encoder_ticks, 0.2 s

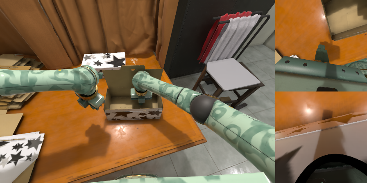R joints 57 2 -71 50 76 -91 74, 518 -43 16, 2 -1 -100, -1 -100 1, 0. L joints 83 39 -101 113 96 -101 74, 426 182 158, 12 15 -98, -56 -80 -20, 0. Torso joints 365. Base. Head -3 53. Camera 129 -4 644, 61 -3 -80, -5 -100 0
2698,2070,1237,2613,2911,1015,2887,0,2998,2490,902,3330,3144,894,2893,0,365,0,0,2048,2015,2648

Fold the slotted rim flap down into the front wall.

2693,2066,1234,2597,2899,1036,2874,0,2998,2489,903,3325,3146,895,2889,0,364,0,0,2048,2015,2648
